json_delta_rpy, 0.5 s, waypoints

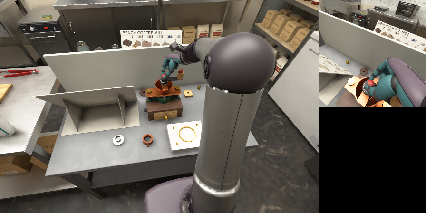R 602 28 1017, -8 44 -89, 98 19 0, 6, tips 17 30 124, 16 57 125, 7 45 62, -10 44 55, -22 42 51. Base. Head -9 50. Camera 18 142 1484, 63 -10 -77, -15 -99 0

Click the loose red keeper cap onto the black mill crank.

{"arm": {"position": {"x": -0.2, "y": -0.4, "z": -11.3}, "grip": 0.00, "thumb": {"thumb_x": 0.6, "thumb_y": 27.2, "thumb_z": -11.1}, "index": {"index_x": 5.0, "index_y": -26.6, "index_z": -13.3}, "middle": {"middle_x": 0.0, "middle_y": 0.1, "middle_z": 0.0}, "ring": {"ring_x": -0.1, "ring_y": 0.1, "ring_z": -0.3}, "little": {"little_x": 0.9, "little_y": 0.5, "little_z": -0.6}}, "base": {"forward": 0.1, "left": 0.1, "turn_left": 0.0}}
